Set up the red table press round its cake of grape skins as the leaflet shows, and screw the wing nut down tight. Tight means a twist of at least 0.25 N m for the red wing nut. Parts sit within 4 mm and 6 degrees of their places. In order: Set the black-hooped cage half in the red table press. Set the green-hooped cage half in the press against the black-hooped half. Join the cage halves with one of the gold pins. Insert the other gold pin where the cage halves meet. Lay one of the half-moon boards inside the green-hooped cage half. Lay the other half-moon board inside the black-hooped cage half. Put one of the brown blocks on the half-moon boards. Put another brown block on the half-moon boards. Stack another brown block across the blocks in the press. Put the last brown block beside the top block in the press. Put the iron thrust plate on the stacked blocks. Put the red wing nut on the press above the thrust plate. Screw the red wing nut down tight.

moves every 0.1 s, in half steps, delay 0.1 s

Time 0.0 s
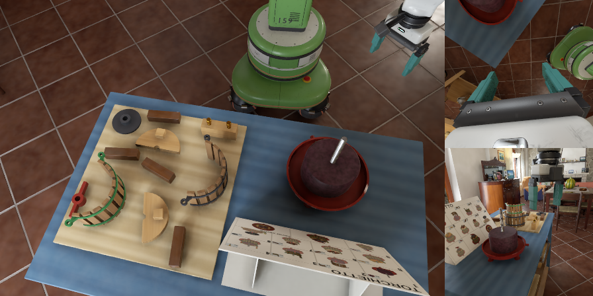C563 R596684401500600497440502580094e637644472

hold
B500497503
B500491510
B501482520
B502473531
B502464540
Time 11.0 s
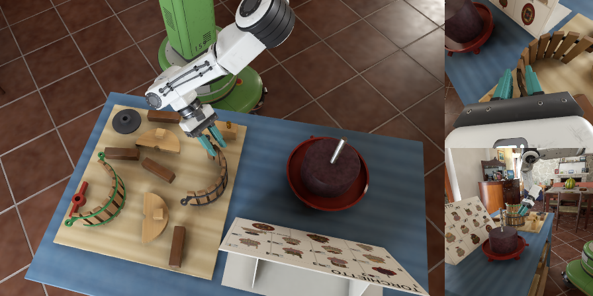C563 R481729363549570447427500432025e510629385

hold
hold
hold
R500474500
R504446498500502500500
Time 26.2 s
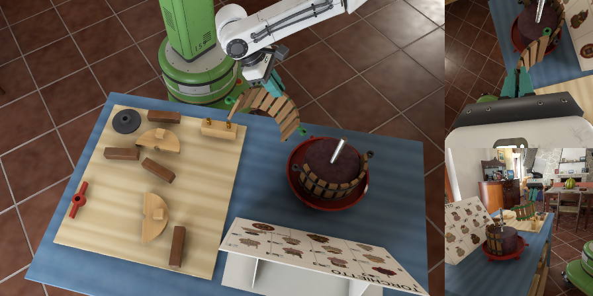C563 R527695388553583482468500405010e569612406

R599524546496474481500e533504529
R599528542496474481500e533516529
R593532526496474481500e530522524
R584536503498476482500e521526516
R564540468500478486500e504528498
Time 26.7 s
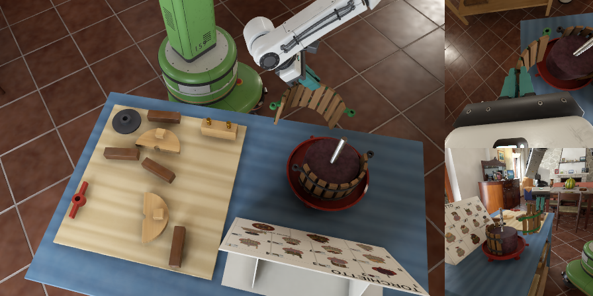C563 R553702398570571495493500400010e578612414

R542538437501478488500
R517532416499480490500
R501526412497482493500
R492516425498484496500
R490510443498488499500
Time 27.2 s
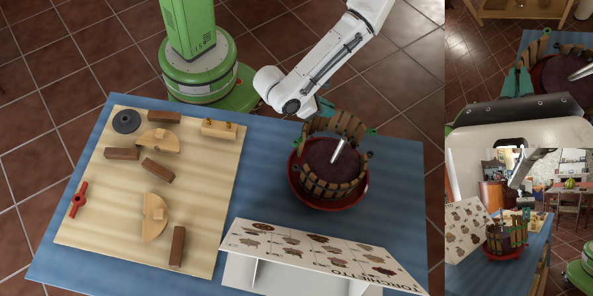C563 R561712380576565509512500401010e574622408

R492504468
hold
hold
hold
hold
hold
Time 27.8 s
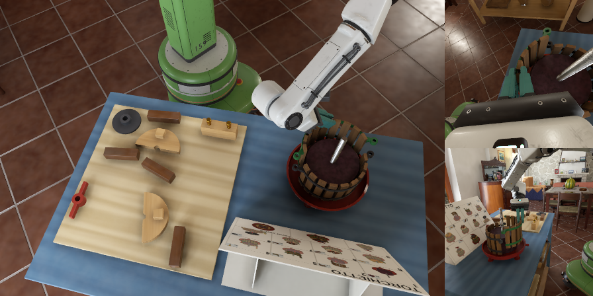C563 R560713374575565512516499401010e570625405

hold
R501512491
R501526484500502500500
R501532484
R502530487500502500500e483520489
R501524491
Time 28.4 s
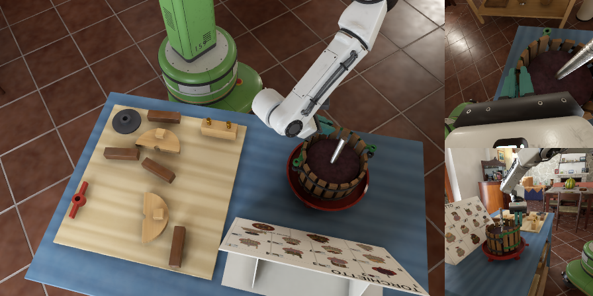C563 R560718371575565511515500401010e569629404

R498516496
R498508499500500500500
hold
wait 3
R500500500500500500515
hold
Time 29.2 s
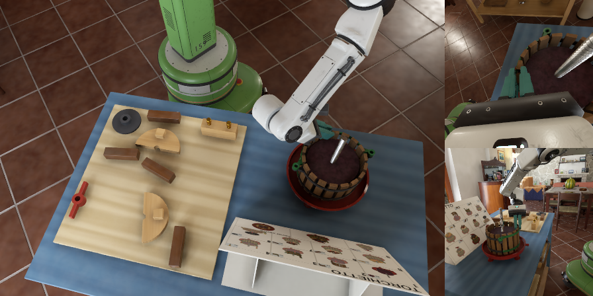C563 R560722370575565512515500401010e567631403

hold
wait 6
R499498502
hold
hold
hold
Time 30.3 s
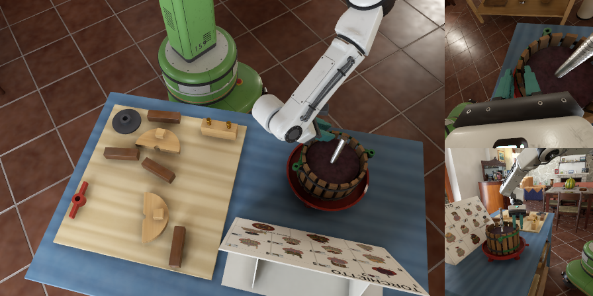C563 R560722371575565512515500401025e567631403

R482486498
R466470494500500500511
R452456482500502500500
R448452470500506500500
R439452462500512500500e458472472
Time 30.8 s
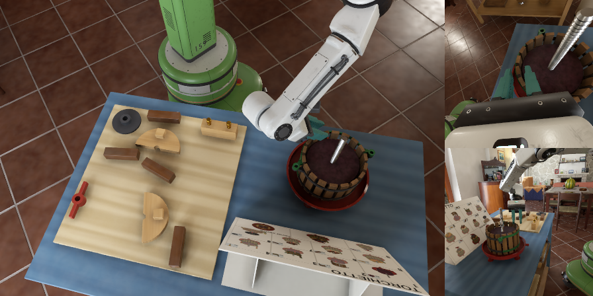C563 R552715368575565510513500401031e564629401

R429460465499518502500e454474472
R416478483499522502500e451490472
R406498508501522503500e448502473
R405516528501524503500e450510474
R410524539501524503500e437502473
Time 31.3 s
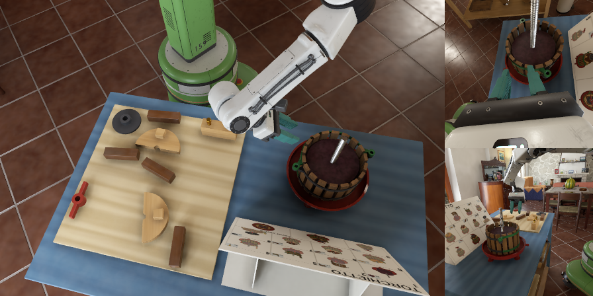C563 R531709364575566497496500400036e552625394

R414530546501522503500e434504476
R416532548501522503500e437518480
R418536551501522503500e439534484
R417534553501522503500e435536486
R419534554501522503500
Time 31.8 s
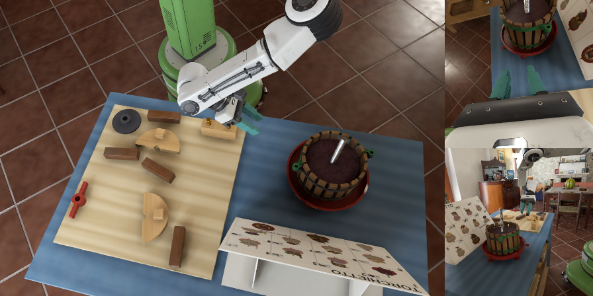C563 R508718377571568481474500403036e535629388

R420534555501522503500
R421536554502520501500
R425534549502520501500
R441530538501516503500e436532503
R459524526501510503500
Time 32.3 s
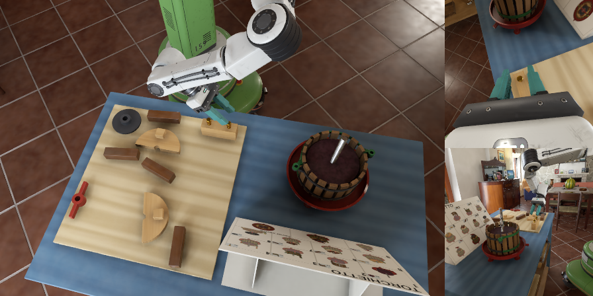C563 R487727390565569469456500410036e516641386

R481512511
R493502503500502500500
hold
R500500500
hold
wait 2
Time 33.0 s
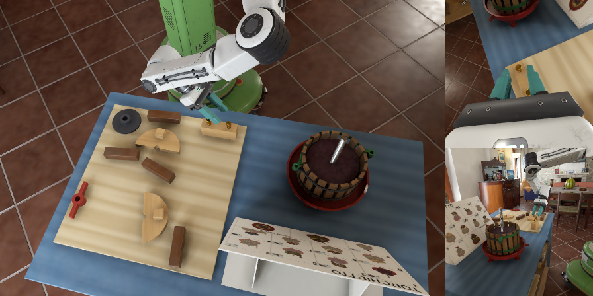C563 R483729393564569466453500412036e510644387

R509508497
R520518492
R527522489
R524522489
R518522490
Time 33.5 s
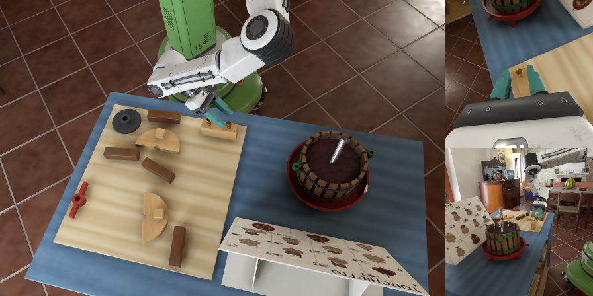C563 R487733391564569466453500412036e513645387

R515518491500500500464
R511510495
R504504498
hold
hold
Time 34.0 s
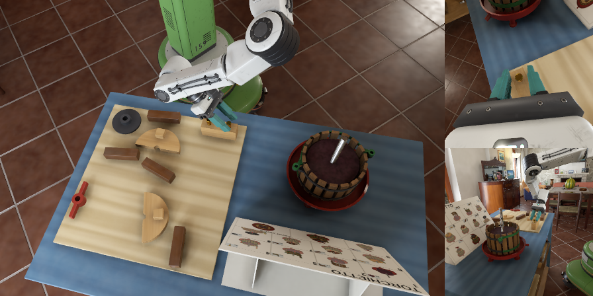C563 R490736389564569466453500412036e516646387

hold
hold
hold
hold
R502478501
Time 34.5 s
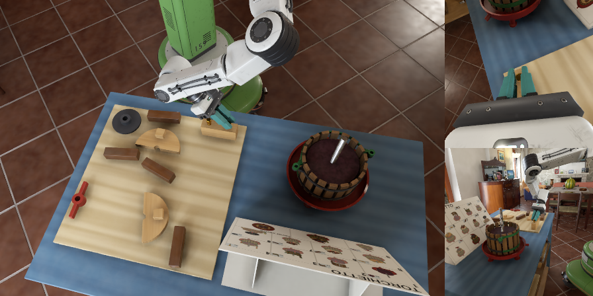C563 R490736389564569466453500412015e516646387

R502454501e506468494
R500432500e510452492
R503422495e507428490
R520426480e512416493
R537438462500502500500e533418498
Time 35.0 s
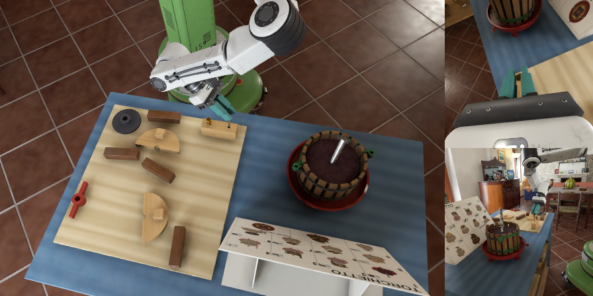C563 R491722388563570466453500412015e517636386

R554452447500504500500e554432505
R565462438500506500500e567440511
R571466432500506500500e576448516
R572470430500506500500e579462521
R571470429498506499500e571464523
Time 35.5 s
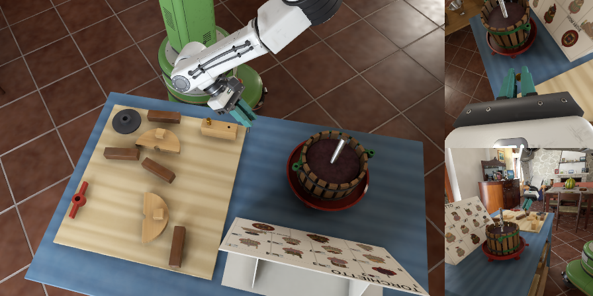C563 R507710373562570464449500414015e532618388

R571470429498506499500e558462524
R571468429500506500500e556458527
R572470430500506500500e549462528
R568474433500506500500e549472528
R565480438500506500500e550490526
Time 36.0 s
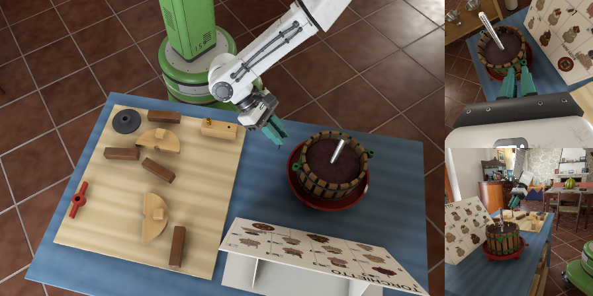C563 R526702354560569460445500417015e549607395

R553492449
R536504467498502499500
R517506485498502499500
R505502496
hold
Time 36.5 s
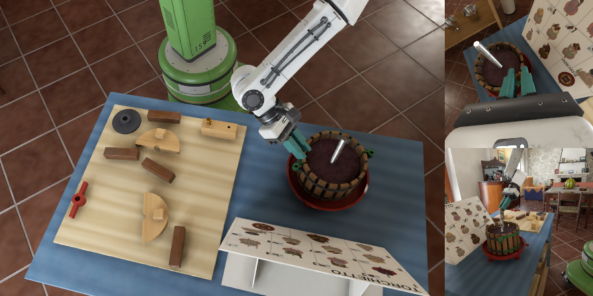C563 R537702344559569458443500418015e557607399

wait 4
R500508500502500501500
R497518501
R499524502
R500522500
R500520500
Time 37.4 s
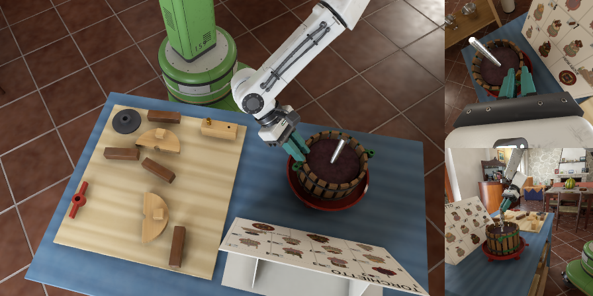C563 R536705344559570459443500418015e557610398

R498520499
R500528500500502500500
R500532500e494522494
R502534501e494524494
R500530500e494522494
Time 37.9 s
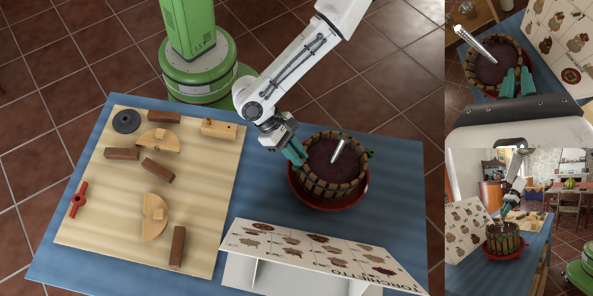C563 R536712344558570458442500419015e556615397

R499518502e493510496
Re498506499
hold
R500500500
hold
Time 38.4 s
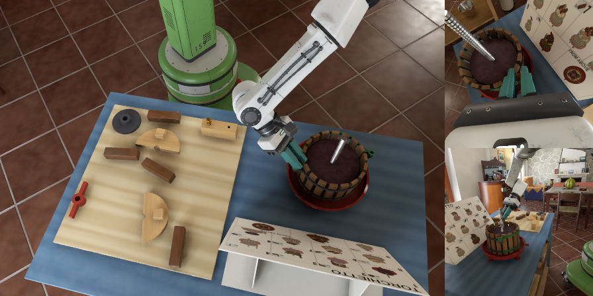C563 R536716344559569458442500419015e555618396

hold
hold
R500500500500500500515
hold
hold
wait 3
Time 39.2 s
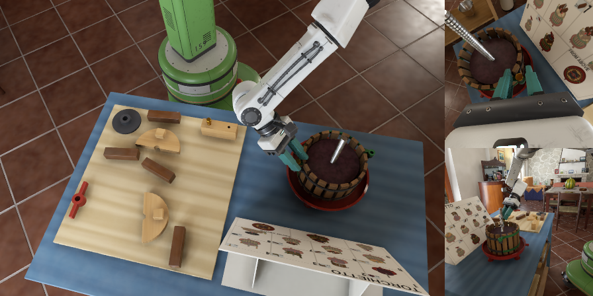C563 R536716344558570458442500419030e555618396

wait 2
R486484510
R471470522500500500506
R450470536500498500500e481480492
R435480548502496501500e467490485
R422498556502496504500e456506480
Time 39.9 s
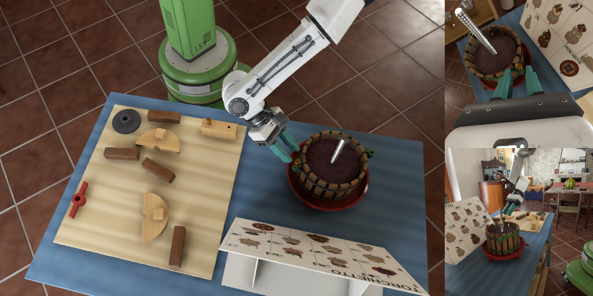C563 R528711350558570459442500418030e553615395

R419514561504496505500
R418522563504496505500
R418524563502494504500
R418528563502494504500e438546478
R417528565504494505500e434540480
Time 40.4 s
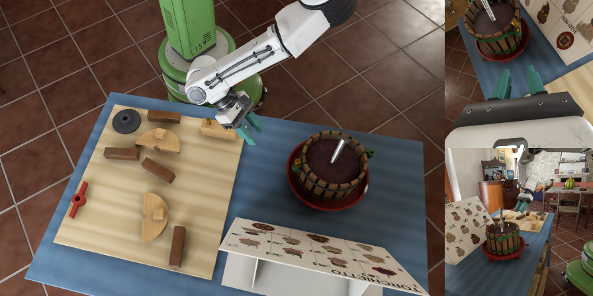C563 R507716366557573463446500416036e541622390

R418526563504494505500
R418526563504496505500
R418526563502496504500
R418528563502494504500e423548497
R420528562502494504500
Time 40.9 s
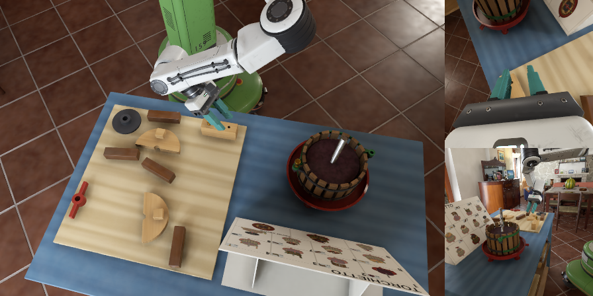C563 R484723383556576468450500413036e523634386

R425528559502496504500
R442526548502496504500e439526505
R461520534502498504500e447502504
R482510517e470494502
R494502506e490496501
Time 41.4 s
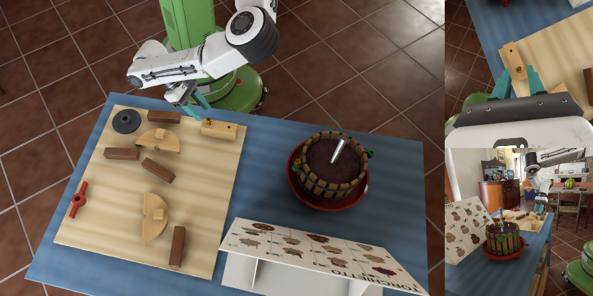C563 R469730396554579471453500412036e505642387

Re500500500
hold
hold
hold
hold
R511514495
